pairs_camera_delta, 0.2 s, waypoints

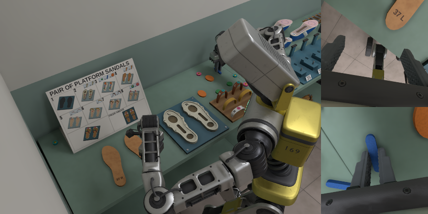R 338 -222 1710, 2 71 70, -89 34 -31, 13. L -31 207 1164, 3 71 70, 48 -62 62, 90. Base. Camera 1060, -3 -71 -70

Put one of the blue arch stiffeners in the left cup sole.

R: position x=+1 y=-6 z=-6 rotation rx=+0.0 ry=+0.0 rz=+0.1 grip=-4 | L: position x=+0 y=+0 z=+0 | base forward=+0 left=+0 turn_left=+0.0
